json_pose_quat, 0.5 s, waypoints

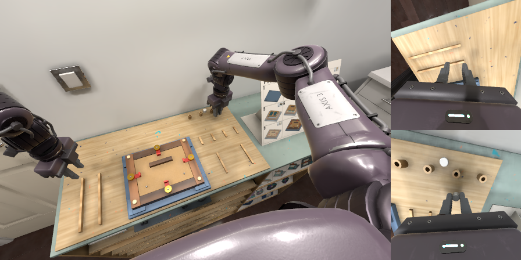R 624 -327 51, 0 0 -100, 26 -97 0, 18. L 487 266 117, 0 0 -100, 94 -33 0, 28. Base. Camera 129 -26 633, 58 -22 -78, -35 -94 0
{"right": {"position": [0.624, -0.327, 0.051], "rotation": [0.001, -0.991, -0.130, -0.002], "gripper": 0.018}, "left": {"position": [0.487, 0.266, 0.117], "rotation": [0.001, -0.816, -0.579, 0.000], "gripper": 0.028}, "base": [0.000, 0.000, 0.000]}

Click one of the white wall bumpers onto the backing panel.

{"right": {"position": [0.588, -0.291, 0.113], "rotation": [0.001, -0.991, -0.130, -0.001], "gripper": 0.000}, "left": {"position": [0.486, 0.266, 0.117], "rotation": [0.000, -0.816, -0.578, 0.000]}}
